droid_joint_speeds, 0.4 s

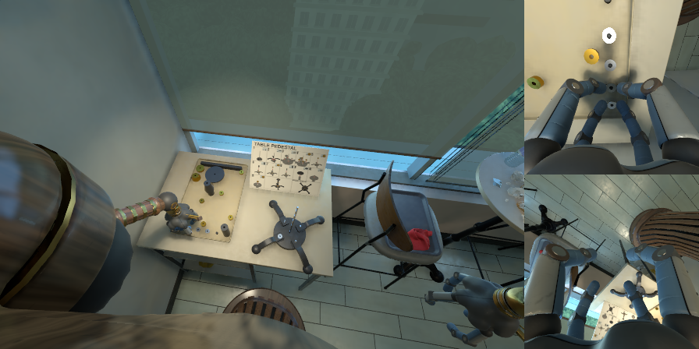R joints 107 89 -128 134 60 -65 -55, 303 -499 1284, 0 0 -100, 0 100 0, 80, tips 0 -50 179, 50 0 179, 0 50 179, -50 0 179. L joints 95 51 -133 78 49 -49 66, 374 531 922, 0 0 -100, -62 -79 0, 34, tips 0 27 179, 27 0 179, 0 -26 179, -27 0 179. Torso joints 820. Base. Camera 99 21 2052, 52 17 -84, 31 -95 0

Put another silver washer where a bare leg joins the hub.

[0.00, 0.00, 0.00, 0.00, 0.00, 0.00, 0.00, 0.59, 0.000, 0.000, 0.000, 0.000, 0.000, 0.000, 0.000, 0.000, 0.000, 0.000, 0.000, 0.000, -0.08, -0.15, 0.03, -0.29, -0.01, 0.13, -0.09, 0.83, 0.000, 0.000, 0.000, 0.000, 0.000, 0.000, 0.000, 0.000, 0.000, 0.000, 0.000, 0.000, 0.000, 0.000, 0.000, 0.000]
